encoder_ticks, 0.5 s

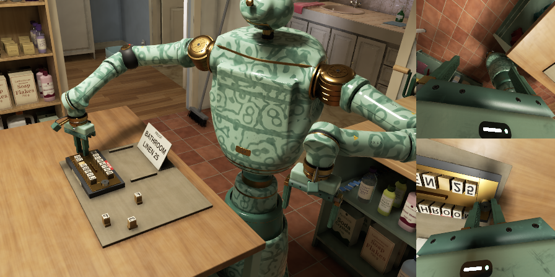R joints 53 77 -64 84 107 -87 28, 416 -535 52, 0 0 -100, 7 -100 0, 25. L joints 77 70 -70 121 123 -116 89, 396 322 182, 0 0 -100, 0 -100 0, 110. Torso joints 348. Base. Camera 1166 506 799, -73 -47 -49, -56 83 4
2652,2919,1319,3009,3269,1063,2367,25,2921,2841,1246,3430,3451,731,3060,110,348,0,0,2048

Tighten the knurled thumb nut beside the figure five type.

2664,2923,1301,3013,3270,1072,3142,12,2920,2842,1247,3430,3451,731,3059,110,348,0,0,2048
